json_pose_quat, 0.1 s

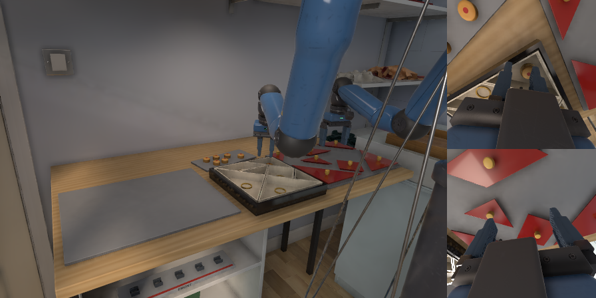R 539 -199 87, 0 0 -100, 0 -100 0, 94. L 528 106 68, 12 -7 -99, -46 -89 1, 33. Base. Camera -404 554 438, 90 -27 -33, -28 -96 3
{"right": {"position": [0.539, -0.199, 0.087], "rotation": [0.000, 1.000, 0.000, 0.000], "gripper": 0.094}, "left": {"position": [0.528, 0.106, 0.068], "rotation": [0.020, 0.969, -0.235, 0.068], "gripper": 0.033}, "base": [0.000, 0.000, 0.000]}

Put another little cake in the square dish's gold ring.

{"right": {"position": [0.540, -0.199, 0.087]}, "left": {"position": [0.572, 0.129, 0.068], "rotation": [0.015, 0.984, -0.175, 0.037], "gripper": 0.037}}
